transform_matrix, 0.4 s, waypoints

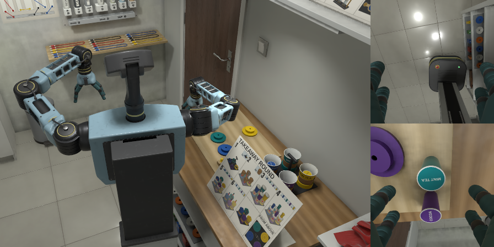R 597 -355 105, 21 2 -98, -9 100 0, 88, tips 19 -52 131, 19 52 131, -19 53 131, -19 -53 132. L 524 182 330, 0 0 -100, 0 -100 0, 112, tips 19 66 131, 19 -66 131, -19 -66 131, -19 66 131. Base. Camera -886 54 1207, 77 -19 -61, -23 -97 2
right matrix: -0.974 -0.092 0.206 0.597 -0.090 0.996 0.021 -0.355 -0.207 0.002 -0.978 0.105; gripper: 0.088; thumb: 0.019 -0.052 0.131; index: 0.019 0.052 0.131; middle: -0.019 0.053 0.131; ring: -0.019 -0.053 0.132
left matrix: 1.000 0.000 -0.002 0.524 0.000 -1.000 0.001 0.182 -0.002 -0.001 -1.000 0.330; gripper: 0.112; thumb: 0.019 0.066 0.131; index: 0.019 -0.066 0.131; middle: -0.019 -0.066 0.131; ring: -0.019 0.066 0.131
base: 0.000 0.000 0.000

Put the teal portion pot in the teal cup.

right matrix: -0.974 -0.092 0.206 0.598 -0.090 0.996 0.021 -0.357 -0.207 0.002 -0.978 0.096; gripper: 0.080; thumb: 0.019 -0.046 0.131; index: 0.019 0.046 0.131; middle: -0.019 0.048 0.131; ring: -0.019 -0.048 0.132
left matrix: 1.000 0.000 -0.001 0.524 0.000 -1.000 0.002 0.181 -0.001 -0.002 -1.000 0.330
